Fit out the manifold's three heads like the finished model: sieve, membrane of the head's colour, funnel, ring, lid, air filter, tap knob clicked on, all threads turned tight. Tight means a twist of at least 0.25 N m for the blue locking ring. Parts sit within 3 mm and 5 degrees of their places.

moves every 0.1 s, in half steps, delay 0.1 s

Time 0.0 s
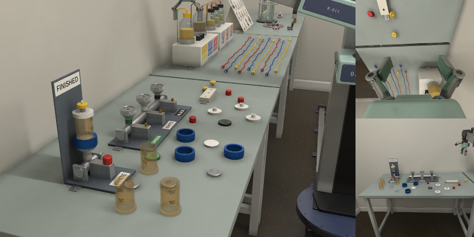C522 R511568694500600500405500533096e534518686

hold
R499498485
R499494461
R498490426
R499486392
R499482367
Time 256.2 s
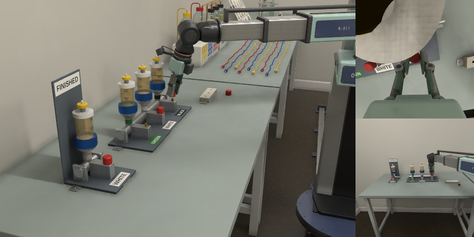C522 R496619603476596514552500586023e535564599

R500516500
R500518500
R500520500
R498516500
R498510500
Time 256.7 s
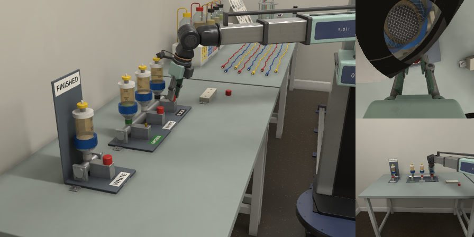C522 R497622603476596515552500586023e535567599

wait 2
R498510500
R498516500
R498520500
R498526500
R498528500498498498500
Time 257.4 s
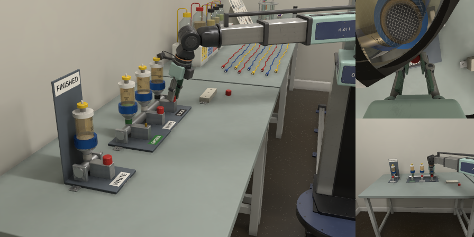C522 R497622603475596515552500586023e535567599

R498530500
hold
R498528500
R498514500
R498504500
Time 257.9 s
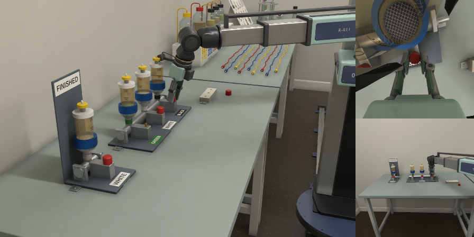C522 R497623603476596514551500586023e535568599

R498496500
R498492500
R498490500
hold
hold
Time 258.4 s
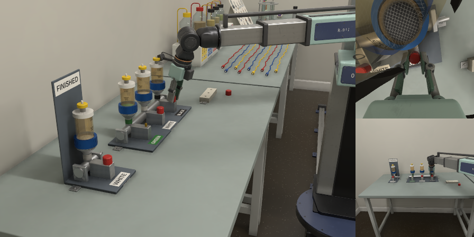C522 R497623603477596514551500586023e535568599

R498492500500500500513
hold
hold
hold
hold
R500502500
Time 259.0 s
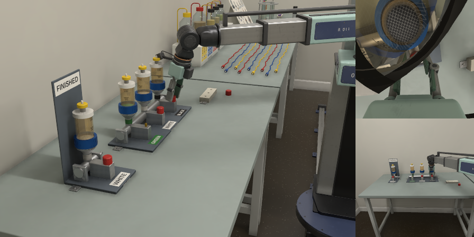C522 R496622603477596514551500586036e534567599

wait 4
R505476497
R513452498500500500508
R534442515500498500500
R556450538500496500500
R584472570500494500500
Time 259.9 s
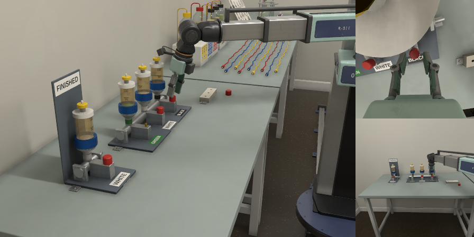C522 R499615604477596514551500586044e539560601

R604492592500492500500
R615508609500488500500
R618516614500486500500
R618518614500486500500
R618518614502486500500
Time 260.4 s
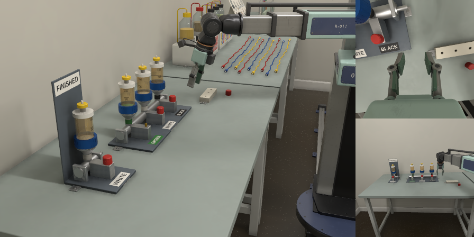C522 R521615624475596511544500590044e563560621

R618520614502486500500
R616522613502488500500
R612526611500488500500
R604532601500490500500
R579542575
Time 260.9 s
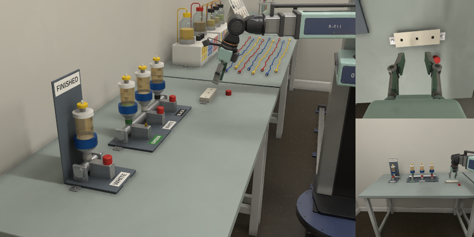C522 R546619648474596509535501594044e588565642

R552546547500496498500
R524534523
R510518510
hold
hold
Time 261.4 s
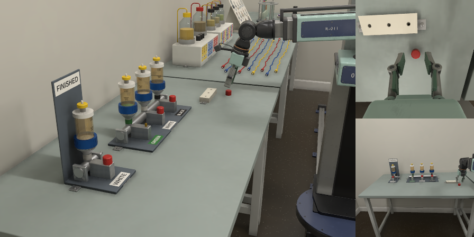C522 R555626657474596508532501595044e594569647

hold
R500522500
R500542500
R500552502
R500544502
R500528500
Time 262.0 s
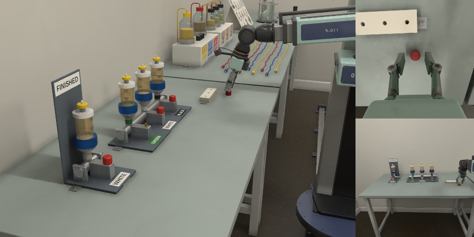C522 R555633657474596508532500595044e594575647

hold
hold
hold
R500500500502500500469
hold
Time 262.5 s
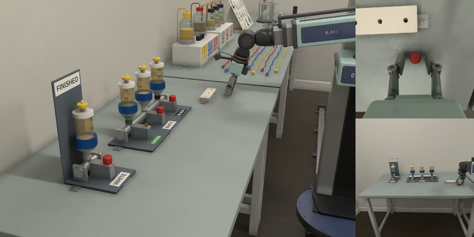C522 R555635657474596509532500595043e594577647

hold
hold
hold
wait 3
R498476500
R493450493
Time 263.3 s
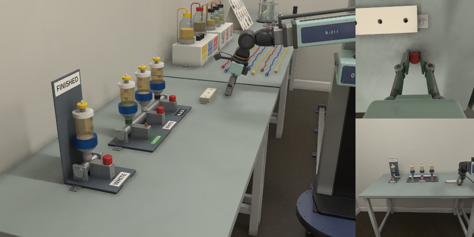C522 R555634657474596509532500595023e594576646

R478428469
R461424443
R441438417
R430454400
R424472391
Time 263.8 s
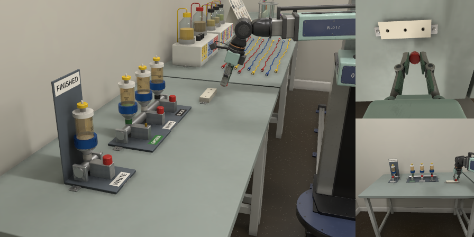C522 R546621645474596510532499595023e586565637

R423482388
R423488388
R421488388
R421488388
R421488388
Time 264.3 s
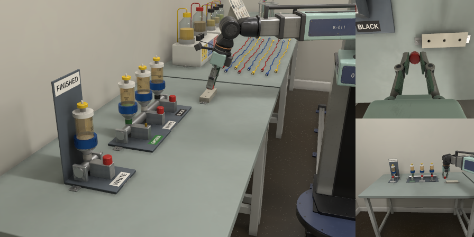C522 R530617621474596510532499595023e569562617

R423490386
R423490386
R423490388
R421490388
R421490388
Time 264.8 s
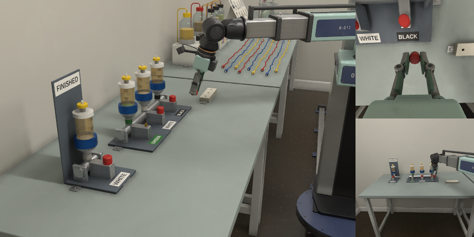C522 R513615597474596510532499595023e552561597

R421488386
R423488386
R423488388
R423488388
R421488388
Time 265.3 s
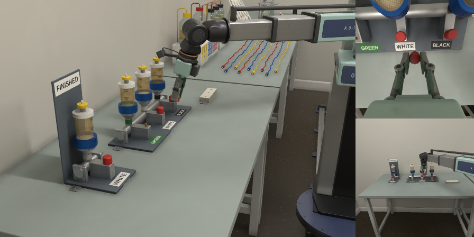C522 R496613573474596510532499595023e535558575

R421490388
R423492388
R424502391
R431512398
R448530426
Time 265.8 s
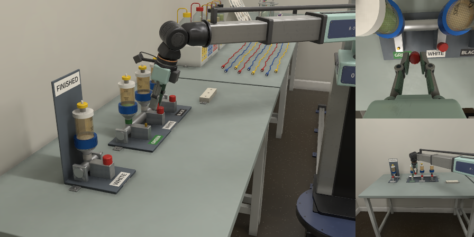C522 R480612550474596510532499595023e518558554

R468540455
R488534481
hold
hold
hold
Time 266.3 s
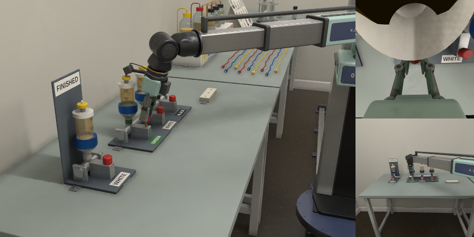C522 R476617544474596509532500595023e514563549

hold
R498506500
R498514502
R498516502
R500516500
R500516500
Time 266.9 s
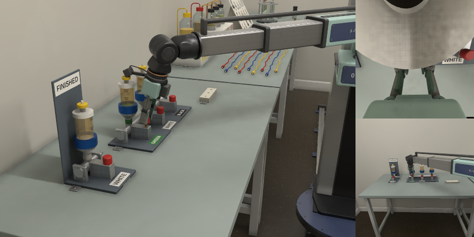C522 R476620544474596509532499595023e514565549

R500520500
R500516500
hold
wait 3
R500510500
R500514500
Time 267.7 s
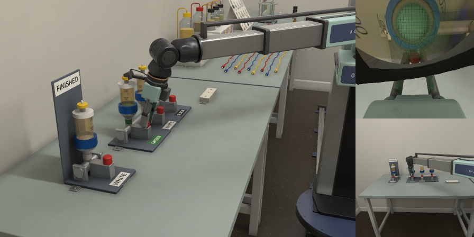C522 R476622544474596509532500595023e514567549

R500520500
R498526500
R498528500
R498530498
hold
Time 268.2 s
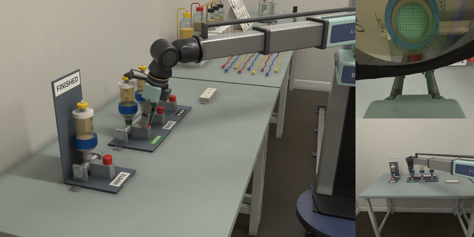C522 R476622544473596509532500595023e514568549

R498528498498500498500
R498520498
R498510500
R498502500
R498498498
R498496498
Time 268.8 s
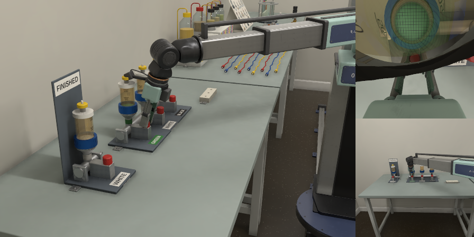C522 R476623544474596509533500595023e514567549

hold
hold
R498498498500500500513
hold
hold
hold
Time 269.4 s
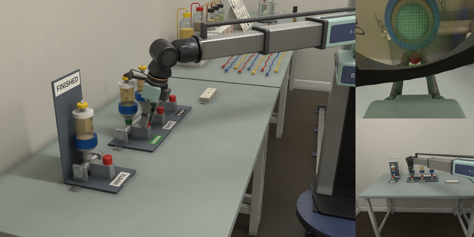C522 R476622544474596509533500595037e514567549

hold
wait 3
R504480499
R511458498
R531432490
R550416484500500500540
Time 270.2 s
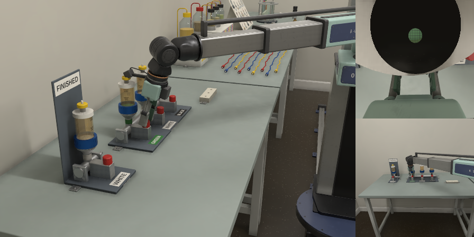C522 R477618544474596509533500595036e515562548

R577412473500500500540
R594418468500500500540
R601436467500500500540
R592456468500500500535
R570486477
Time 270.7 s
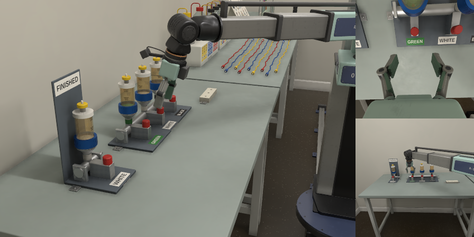C522 R494602538474596509533500595076e533548544

R546510485
R524516493
hold
hold
hold
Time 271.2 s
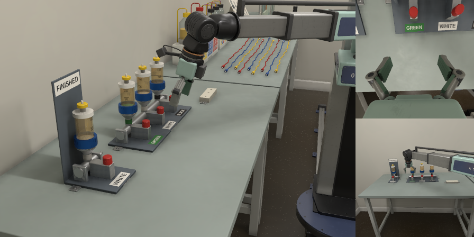C522 R502602535474596509533500595096e539549542

hold
hold
hold
hold
hold
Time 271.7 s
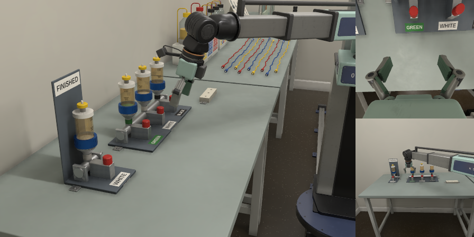C522 R502602535474596509533500595096e539549542

hold
hold
hold
hold
hold
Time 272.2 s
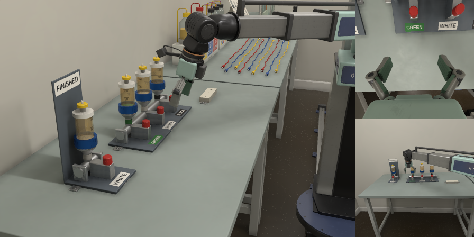C522 R502602535474596509533500595096e539549542

done
